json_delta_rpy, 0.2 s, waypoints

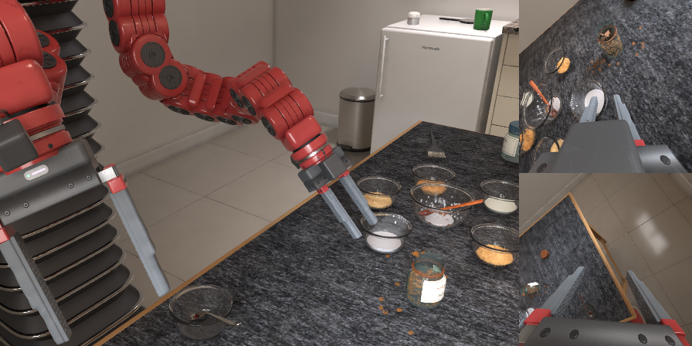R 683 -357 1007, 43 6 -90, -53 -79 -30, 80. L 673 162 835, 63 10 -77, -27 -90 -34, 30. Camera 1005 -560 1296, -55 72 -42, 79 61 -1

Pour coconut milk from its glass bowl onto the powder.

{"right": {"position": {"x": -0.3, "y": -0.2, "z": 0.2}}, "left": {"position": {"x": -22.8, "y": -3.1, "z": 45.4}, "rotation": {"roll": 0.0, "pitch": -3.1, "yaw": 0.0}}}
